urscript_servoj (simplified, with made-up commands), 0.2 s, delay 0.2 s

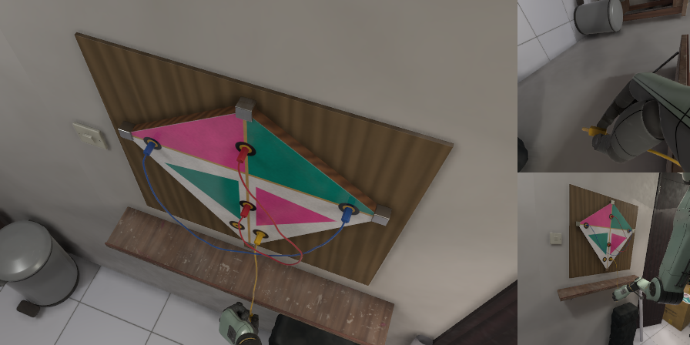R joints 43 8 68 49 -69 -157, 547 -223 727, 66 -25 -71, 17 97 -18, 0, tips 19 43 148, 22 69 150, 8 53 82, -13 49 73. Torso joints 725. Camera 204 -341 2106, 50 14 -85, 26 -97 0
servoj([0.7437, 0.1475, 1.1825, 0.8633, -1.2010, -2.7445])
rq_move(255)
set_thumb([0.019, 0.043, 0.148])
set_index([0.022, 0.069, 0.150])
set_middle([0.008, 0.053, 0.082])
set_ring([-0.013, 0.049, 0.073])
set_torso([0.725])

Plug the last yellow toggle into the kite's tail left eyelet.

servoj([0.7170, -0.0323, 1.4775, 0.8429, -1.0914, -2.4543])
set_thumb([0.022, 0.064, 0.140])
set_index([0.026, 0.046, 0.141])
set_middle([0.008, 0.053, 0.076])
set_ring([-0.013, 0.050, 0.068])
